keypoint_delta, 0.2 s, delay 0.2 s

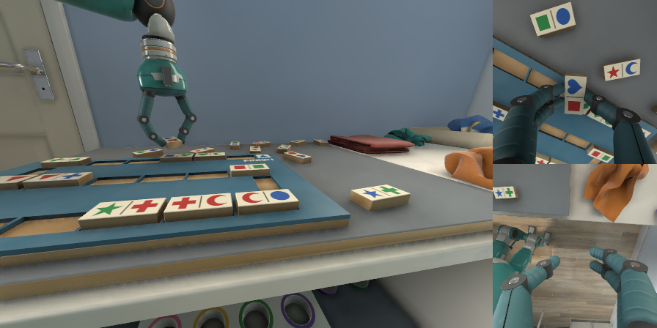R 411 -90 114, 0 100 -1, 96 0 27, 44, tips 0 -31 146, 12 30 146, -12 30 147. L -167 52 365, -1 100 1, 80 0 60, 25, tips 0 21 145, 12 -21 147, -12 -21 147. Base. Head 6 17. Camera 127, 0 30 96, 100 0 0

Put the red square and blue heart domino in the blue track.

R500500500496501499504501501t500500500i500501500m500500500 L566500429471501502528501497t500490497i500508498m500508498 E500500
